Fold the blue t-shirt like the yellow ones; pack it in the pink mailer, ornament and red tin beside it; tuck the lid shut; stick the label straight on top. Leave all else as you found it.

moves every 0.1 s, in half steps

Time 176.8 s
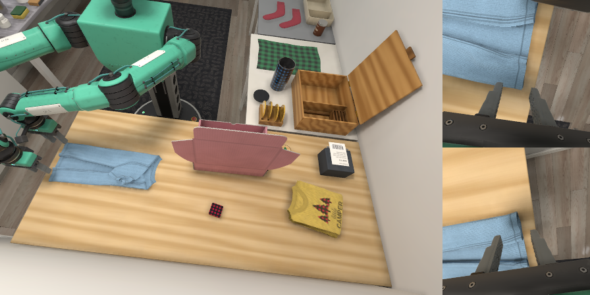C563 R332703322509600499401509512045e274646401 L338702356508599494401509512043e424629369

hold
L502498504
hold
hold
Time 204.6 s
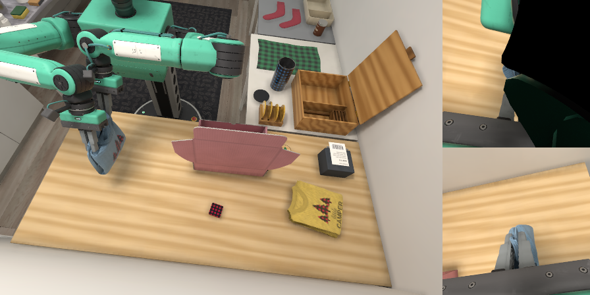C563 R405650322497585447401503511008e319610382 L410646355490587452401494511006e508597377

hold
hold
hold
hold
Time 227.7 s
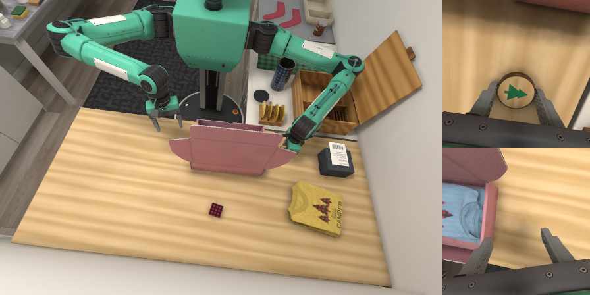C563 R458674359511597478403506477077e369623420 L591716360501600500512500599059e647649433

L497478503
L496466502
L495456503
L491444504
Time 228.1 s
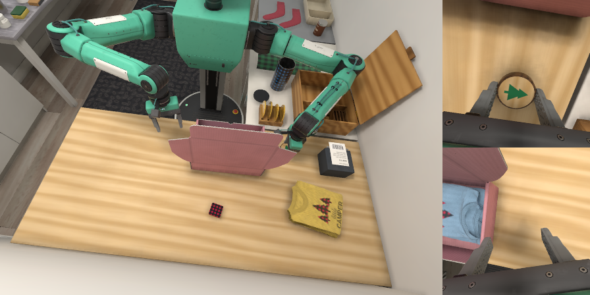C563 R458674359511597478403506477077e369623420 L591709360501600500512500599059e648648434

L485438505
L475440507
L464442508e487480477
L455450512
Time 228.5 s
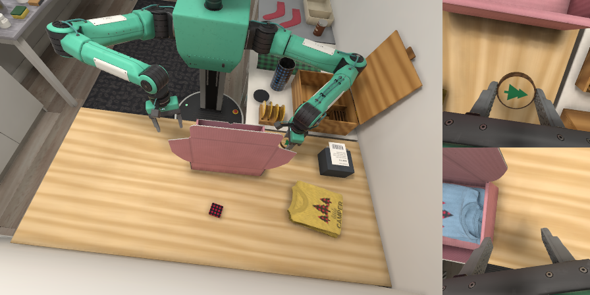C563 R458674359511597478403506477077e369624420 L586696361501600500512500599059e646644432

L447458514
L440476514
L436490514
L432498516501500502500
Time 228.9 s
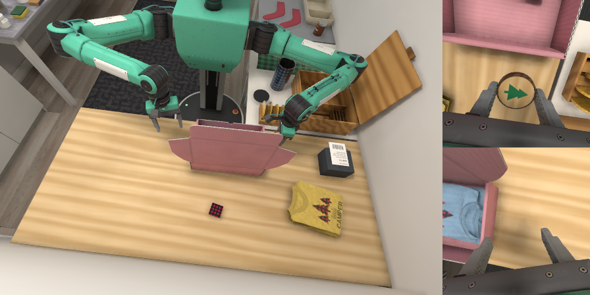C563 R458674359511597478403506477077e369624420 L574690364501600500512500599059e642642425

L431500517
L432500516
L432500516e471492461
L436508514
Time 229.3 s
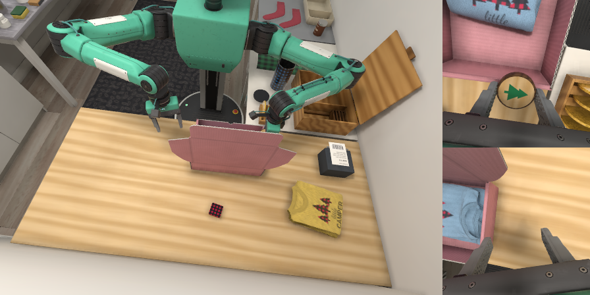C563 R458674359511597478403506477077e369624420 L559691367500600500512500599059e637640417

L441518512
L459532510
L473538508
L485534507
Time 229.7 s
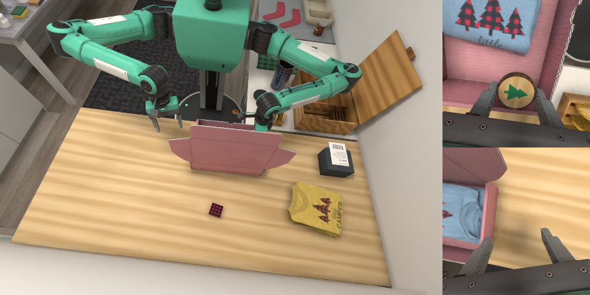C563 R458674359511597478403506477077e369624420 L550697368500600500512500599059e632641411

L491522504
L493512503
hold
hold
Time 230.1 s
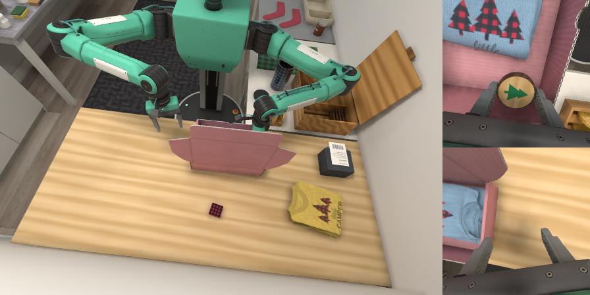C563 R458674359511597478403506477077e369624420 L549700368500600500512500599059e631643410

hold
L499504503
L499512503
L499520503
L497526503
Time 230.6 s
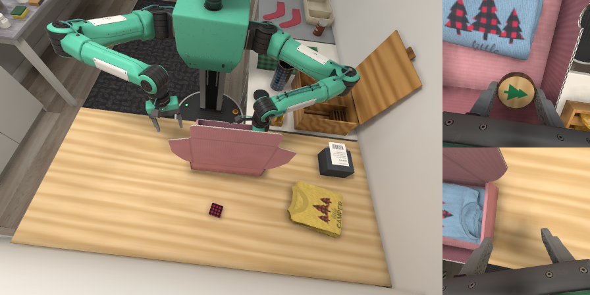C563 R458674359511597478403506477077e369624420 L549702368500600500512500599059e631644410

L497534503
L497538503
L497534503
L497528503
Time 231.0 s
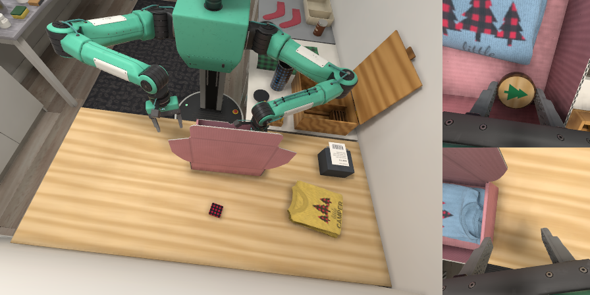C563 R458674359511597478403506477077e369624420 L549710369500600500512500599059e631647410

L497522503e497506497
L497516503
hold
hold
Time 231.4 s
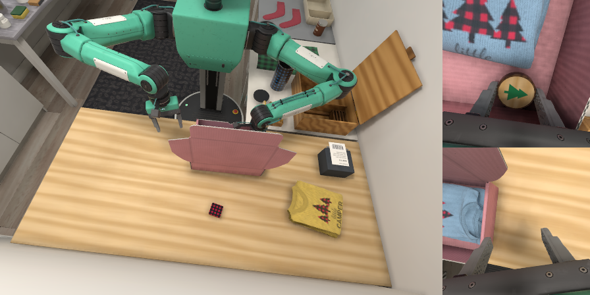C563 R458674359511597478403506477077e369623420 L549714369500600500512500599059e631648410

hold
L498502501
L498504501
L499504503
L497504503
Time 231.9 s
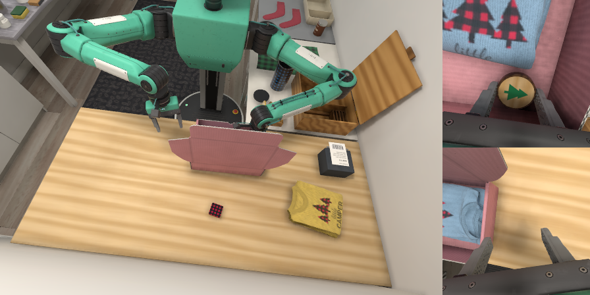C563 R458674359511597478403506477077e369624420 L549714369500600500512500599059e631648409

L497506503
L499506503
L499506503
L498506501
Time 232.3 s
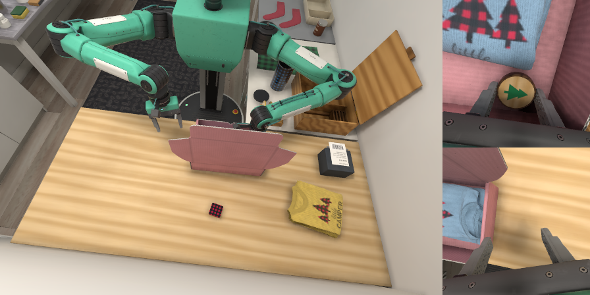C563 R458674359511597478403506477077e369623420 L549715369500600500512500599059e631648409

L499500503
hold
hold
hold
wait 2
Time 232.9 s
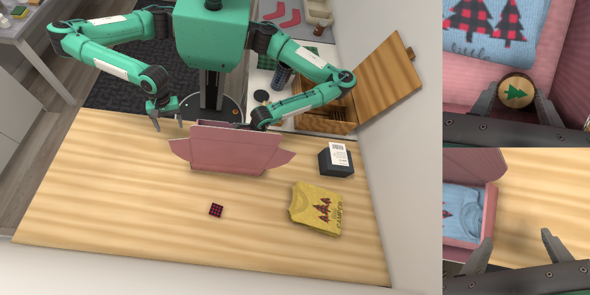C563 R458674359511597478403506477077e369624420 L549715369500600500512500599059e631648410

L496500502500500500510
hold
hold
hold
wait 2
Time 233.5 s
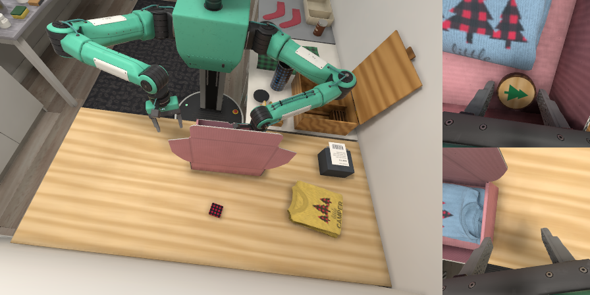C563 R458674359511597478403506477077e369624420 L549715369500600500512500599069e631648409

L499488503
L497476503
L496462502
L496450502
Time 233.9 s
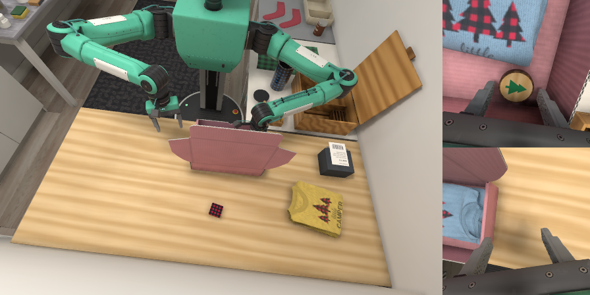C563 R458674359511597478403506477077e369624420 L549709369500600500512500599069e631647410

L496438502
L496430502
L496426502
L500428504499498498497e499472503
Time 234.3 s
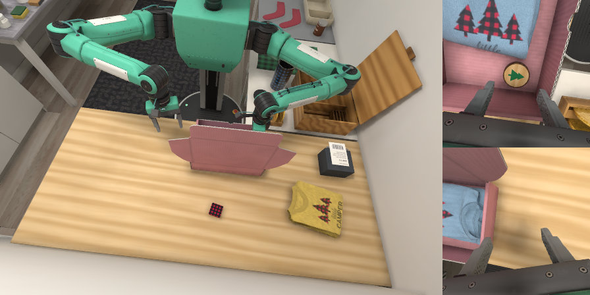C563 R458674359511597478403506477077e369624420 L549694369500600500511500599069e631642410

L510430511496496500500
L522434519494494501500
L534442526492492502500
L540450530490490502494
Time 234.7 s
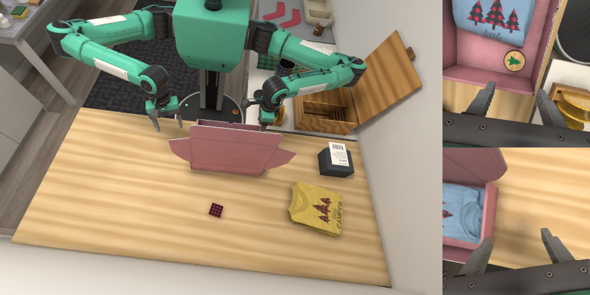C563 R458674359511597478403506477077e369623420 L554681373499600494506506600060e635637416

L546458534488488503500
L547464535488488503497
L544470533489488501500
L538476529491490500500
